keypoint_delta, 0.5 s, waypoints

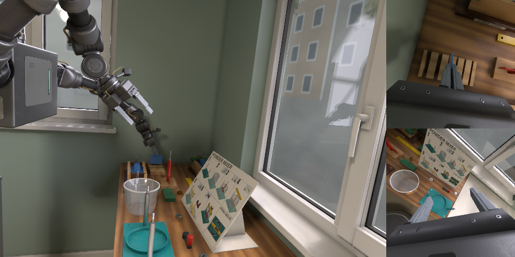R -173 117 854, 66 71 26, 72 -50 -48, 90. L -201 463 1651, 48 87 14, 27 0 -96, 3. Base. Camera 580, 2 16 99, 100 -10 0

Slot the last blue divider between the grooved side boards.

R500500500 L449414399498500502501500494 B500500500
